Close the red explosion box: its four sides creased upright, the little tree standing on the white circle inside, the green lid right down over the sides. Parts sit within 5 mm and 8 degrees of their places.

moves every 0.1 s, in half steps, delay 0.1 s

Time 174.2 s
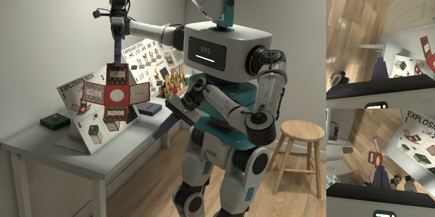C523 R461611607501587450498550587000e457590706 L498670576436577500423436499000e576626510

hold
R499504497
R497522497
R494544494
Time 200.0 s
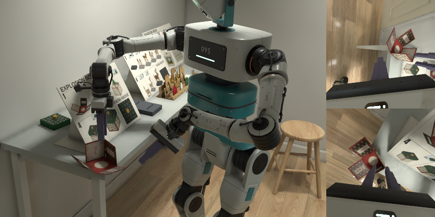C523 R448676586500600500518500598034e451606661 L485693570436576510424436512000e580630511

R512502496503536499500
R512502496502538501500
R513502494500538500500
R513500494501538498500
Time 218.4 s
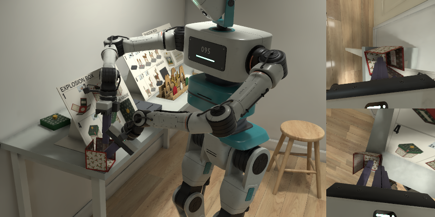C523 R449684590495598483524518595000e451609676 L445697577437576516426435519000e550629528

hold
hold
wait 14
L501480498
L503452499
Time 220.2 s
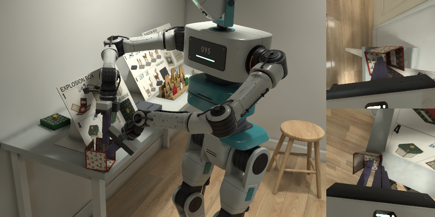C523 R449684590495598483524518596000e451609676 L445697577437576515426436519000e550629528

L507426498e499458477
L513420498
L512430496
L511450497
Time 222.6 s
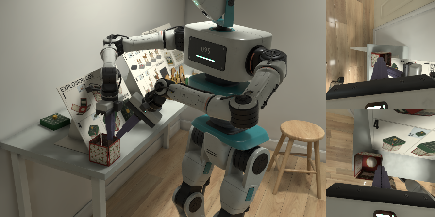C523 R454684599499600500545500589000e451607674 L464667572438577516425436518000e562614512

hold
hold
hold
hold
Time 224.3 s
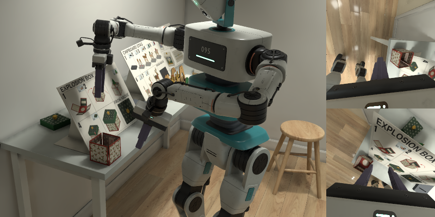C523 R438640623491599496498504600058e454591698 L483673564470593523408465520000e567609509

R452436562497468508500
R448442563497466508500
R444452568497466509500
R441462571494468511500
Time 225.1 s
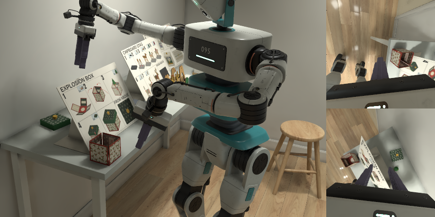C523 R413625653483597482449507586058e465592719 L483673564470593523408465520000e567609509

R453554566496464507500
R462568559498464506500
R475580551501464504500
R486588544503466503500
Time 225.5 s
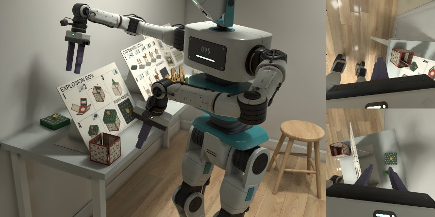C523 R404640666486596476427506568058e471596727 L483673564470593523408465520000e567609509

R496594539503466503500
R501596534501466503500
R506596534501468503500
R511594531501466504500
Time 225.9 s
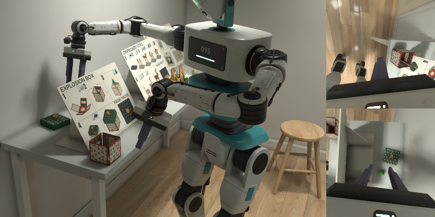C523 R404661674490596474412504547058e475598731 L483673564470593523408465520000e567609509

R513594530498466506500
R514590528499468504500
R511574523501474504500
R510554516499480504500
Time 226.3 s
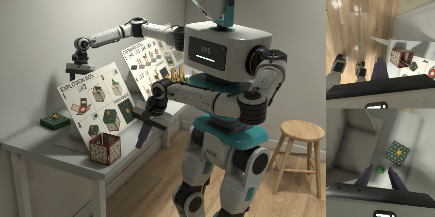C523 R407680680494596472403501525058e476599732 L483673564470593523408465520000e567609509

R505528510499490502500
hold
hold
hold
hold
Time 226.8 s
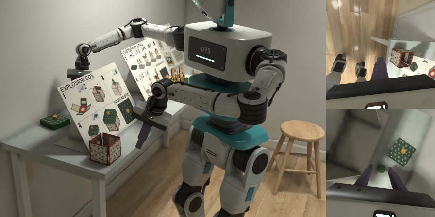C523 R407684682494596472402500521058e476599732 L483673564470593523408465520000e567609509

R500514500
R497530501
R496540505500498500500
R494542504
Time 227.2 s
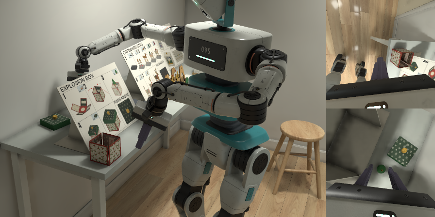C523 R407691682494596472402500520058e475600731 L483673564470593523408465520000e567609509

R495540503
R497534503
R499520504
hold
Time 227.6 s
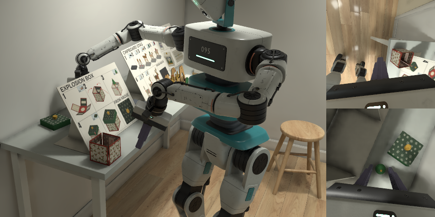C523 R406697683494596471402500520058e473602729 L483673564470593523408465520000e567609509

hold
R500498500500500500470
hold
hold
hold
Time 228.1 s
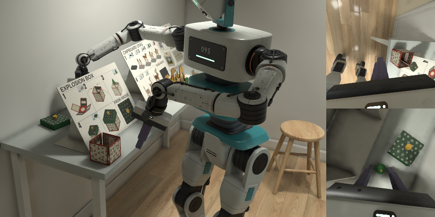C523 R406696683494596471402500520039e473602729 L483673564470593523408465520000e567609509

hold
hold
hold
R500504500500500500493
R500504500500500500504
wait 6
R500478500
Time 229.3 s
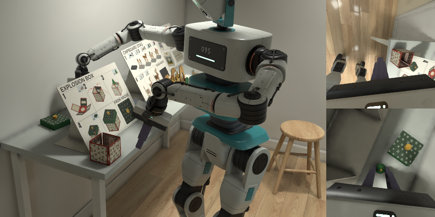C523 R406696683494596471402500520033e473602729 L483673564470593523408465520000e567609509

R499452497
R499426489497502501500
R498412480497504501500
R497404472496504501500
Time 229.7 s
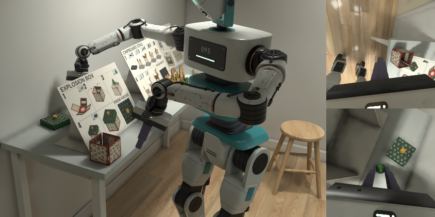C523 R406681680493595470402499522032e476599732 L483673564470593523408465520000e567609509

R495402465496506501500
R496400461496506501500
R497400459495506503500
R499402458495506503500
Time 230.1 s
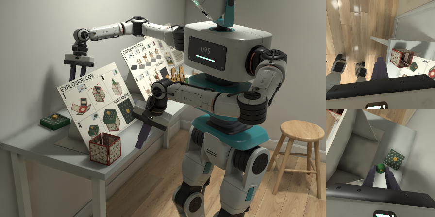C523 R405656671489594467404498527032e477597732 L483673564470593523408465520000e567609509

R502404456495506503500
R502406454497506503500
R508408450497506503500
R514410446496508505500
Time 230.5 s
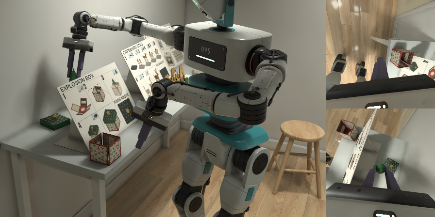C523 R406635661485593465405496532032e473596729 L483673564470593523408465520000e567609509

R522416440496508505500
R532428435497506503500e479488474
R542444425497506501500e478486472
R552470420497508501500e479490474
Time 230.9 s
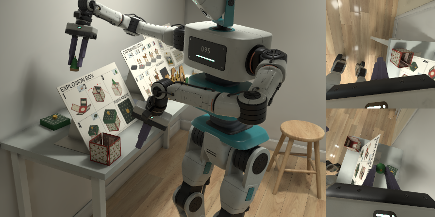C523 R413622648481591465407495537032e468594724 L483673564470593523408465520000e567609509

R557496418498506499500e479498474
R557522418499504497500e480500472
R554542419501504498500
R550554424501504498500
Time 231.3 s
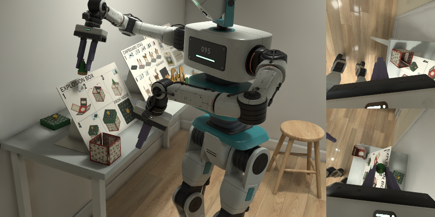C523 R425625630479592466409495541032e463594717 L483673564470593523408465520000e567610509

R547562429501504496500
R544566432502504494500
R542570432502502494500
R539574433501502496500
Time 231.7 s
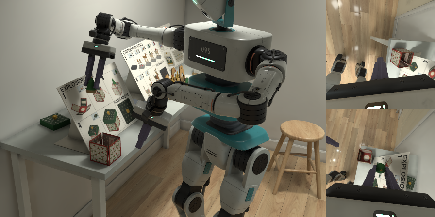C523 R435640614482593468410497544032e457597707 L483673564470593523408465520000e567609509

R536576436503502497500
R535576438504500495500
R535576438504500495500e482520441
R533578439503502497500
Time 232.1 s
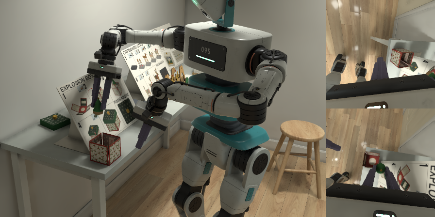C523 R443657600485595471410499544032e453602694 L483673564470593523408465520000e567609509

R530574442503500497500
R526562454503500497500
R520546466
R511524480501500498500
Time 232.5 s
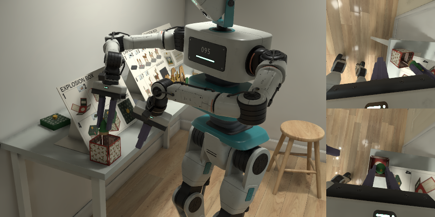C523 R449671589486596474411499545032e451608682 L483673564470593523408465520000e567609509

hold
hold
hold
hold
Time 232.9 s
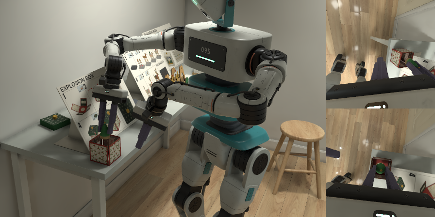C523 R449672589487596474411500545032e451608681 L483673564470593523408465520000e567609509

R500522500
R497544501
R497560501
R500566500497500501500
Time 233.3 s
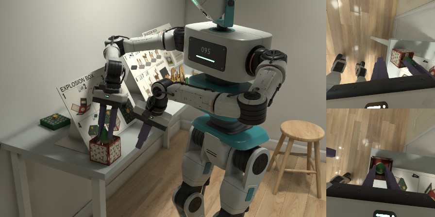C523 R449680589487596474411500545032e452612681 L483673564470593523408465520000e567610509

R503570499
R500568500
R500552500
R500532500500500500513
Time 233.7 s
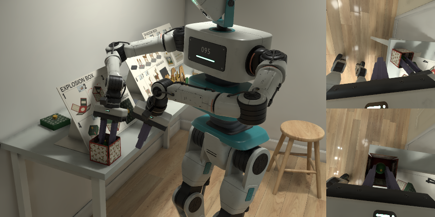C523 R449694589487596473410500545032e453618681 L483673564470593523408465520000e567610509

R500514500
hold
hold
hold
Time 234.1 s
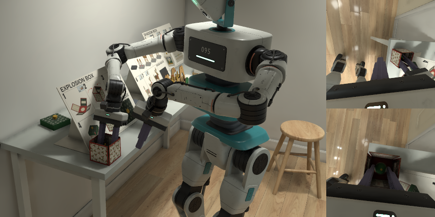C523 R449696589487596474411500545045e453619680 L483673564470593523408465520000e567610509

hold
R500474500
R498446499
R497426501e492462506
R499416502
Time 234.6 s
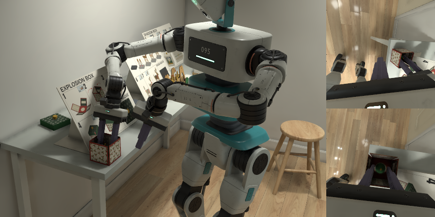C523 R449688589487595473411500545045e452614681 L483673564470593523408465520000e567609509

R495410509500502500500
R489412522499504502500
R474416540499508504500
R464422558499512504500
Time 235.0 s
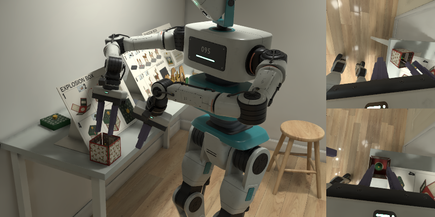C523 R447669592485595473412499547045e452606687 L483673564470593523408465520000e567609509

R462422563499514504500
R462422563499514504500
R462422563497516503500
R460422563497516503500
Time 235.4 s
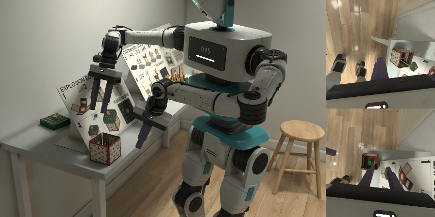C523 R438651606479594473417497556045e454600700 L483673564470593523408465520000e567609509

R458422564496514505500
R456426563496516505500
R451430566497516503500
R444436566496518501500
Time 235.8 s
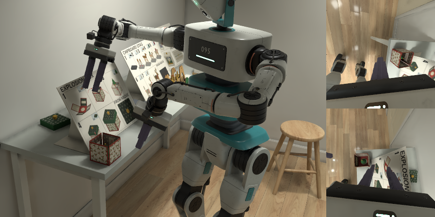C523 R427632622472592473425497567045e459595710 L483673564470593523408465520000e567609509

R435450569496520501500e520486534
R428466571497520501500e520486530
R422488571497520501500e516500527
R420510568497520501500e513508519
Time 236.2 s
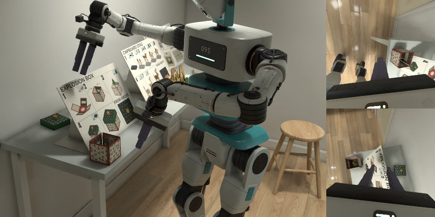C523 R414625636468591474435499576045e463594717 L483673564470593523408465520000e567609509

R424538563500520500500e511508516
R431558557501518498500
R444576549501516496500
R454588544501514496500
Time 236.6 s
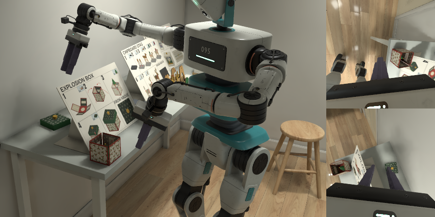C523 R397636650467592478447501585045e465596720 L483673564470593523408465520000e567609509

R462594538503512499500
R469596536503510499500
R472598533501508498500
R473600531501508496500
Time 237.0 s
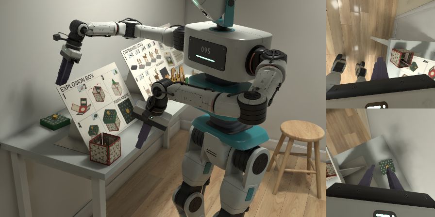C523 R390655658468593482453501588045e466600722 L483673564470593523408465520000e567609509

R473598529503508497500
R474594527503508499500
R478578522502506501500
R484558518502504501500
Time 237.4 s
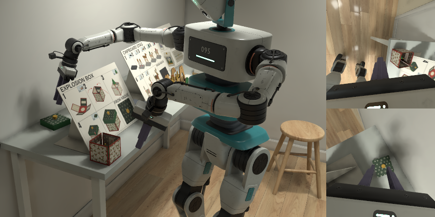C523 R384676664469594485459501591045e465604719 L483673564470593523408465520000e567609509

R492530510
R497508503500502500500
hold
hold
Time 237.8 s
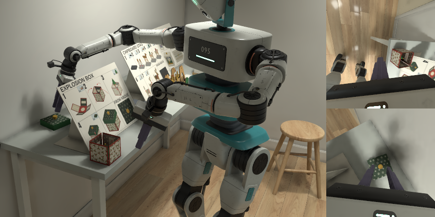C523 R383682666469594486460500592045e464605718 L483673564470593523408465520000e567609509

R495516496
R489534494
R487544494e491508482
R487540494
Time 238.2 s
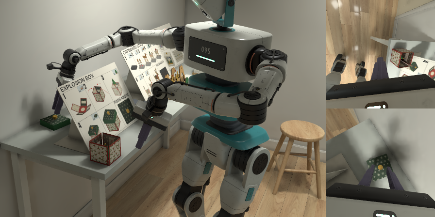C523 R381687665469594486460500592045e462607715 L483673564470593523408465520000e567609509

R493522496
hold
hold
R500500500499500502460
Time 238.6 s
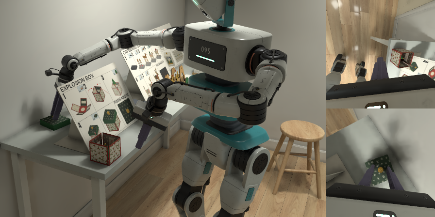C523 R380691664469594486460500592045e462608713 L483673564470593523408465520000e567609509

R500500500499500502460
R499500502500500500460
hold
hold
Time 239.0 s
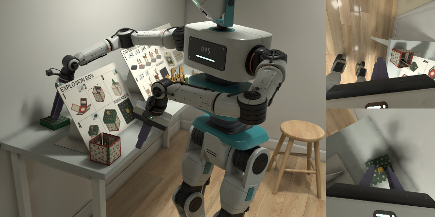C523 R380691665468594486460500592042e462608714 L483673564470593523408465520000e567609509

R501500498500500500469
hold
R500500500
hold
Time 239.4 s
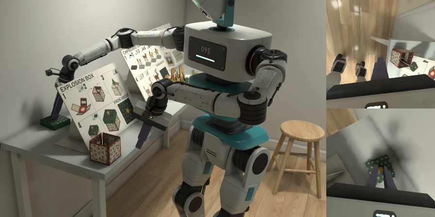C523 R380691664468594486460500592020e462608714 L483673564470593523408465520000e567609509

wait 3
R499476497
R499450491
R497432472497498497500
R496430448494496494500
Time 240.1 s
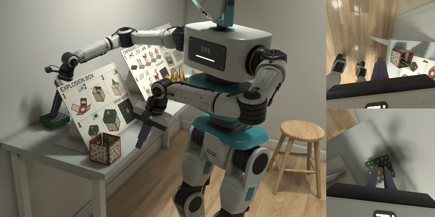C523 R380682662469594485460502592020e461605714 L483673564470593523408465520000e567609509

R492436423492494491500
R490444408490494492500
R490448404491494495500
R494450405492496497500
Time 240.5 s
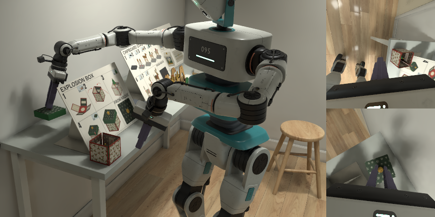C523 R378669643475594477456510589020e455604702 L483673564470593523408465520000e567609509

R494450403494496500500
R496454404495496503500
R503458402494498504500
R512460401494498504500
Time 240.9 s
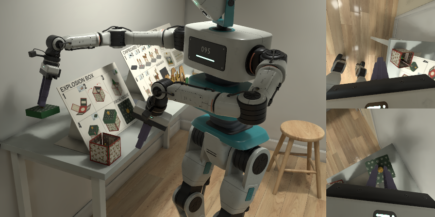C523 R377660624476593473454513588020e451602688 L483673564470593523408465520000e567609509

R520464401496498505500
R528470404497498503500e494484449
R540476406497496503500e495484456
R549480409497496503500
